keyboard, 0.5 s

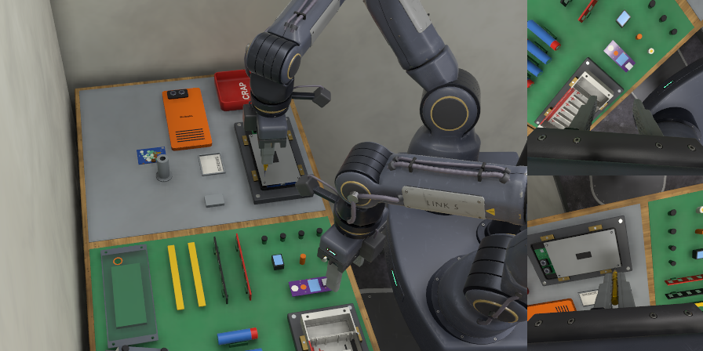R 48 971 924, 0 100 0, 11 0 -99, 7. L 169 948 658, 0 100 0, 64 0 77, 54. Base. Camera 1069, 3 74 67, 100 -4 0

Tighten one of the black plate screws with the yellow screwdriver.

R> f2 s5 x3
